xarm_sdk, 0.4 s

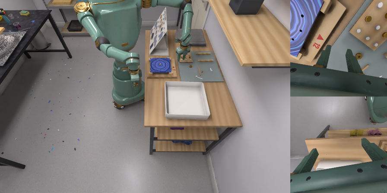R 613 -81 1013, 0 0 -100, -97 23 0, 110. L 414 412 898, -2 0 -100, 2 100 0, 38. Base. Camera 1249 -270 1797, -54 22 -82, 39 92 -2
right.set_servo_cartesian([612.7, -81.5, 1013.5, -179.9, 0.0, -103.2])
right.set_gripper_position(850)
left.set_servo_cartesian([413.9, 411.7, 898.3, -179.8, -0.9, 178.8])
left.set_gripper_position(297)
base.move(0.0, 0.0, 0.0)

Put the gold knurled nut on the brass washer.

left.set_servo_cartesian([446.0, 488.3, 874.7, -180.3, -0.8, 202.3])
base.move(0.0, 0.2, 0.0)
